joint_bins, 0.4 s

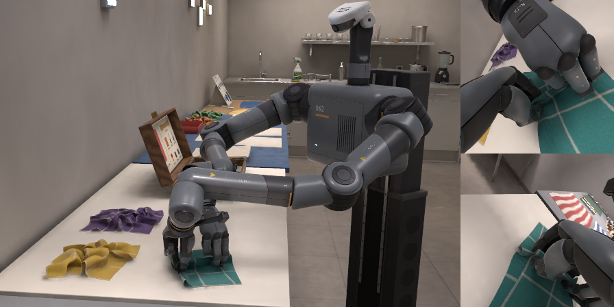R joints 55 38 -66 98 74 -50 -14, 544 46 866, 1 1 -100, 21 98 1, 0, tips 18 42 120, 25 59 123, 6 58 122, -14 43 57. L joints 57 21 -39 57 85 -81 -70, 633 32 866, -1 -1 -100, 20 98 -1, 0, tips 18 -42 120, 25 -58 123, 6 -58 122, -14 -42 57. Torso joints 664. Base. Camera 1170 1134 1415, -51 -83 -21, -86 52 1

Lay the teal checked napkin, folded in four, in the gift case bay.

129 129 129 129 128 127 129 0 128 131 127 128 125 127 128 125 127 128 128 128 128 129 128 130 128 127 130 0 128 126 128 128 130 128 128 130 128 128 128 128 128 128 128 128
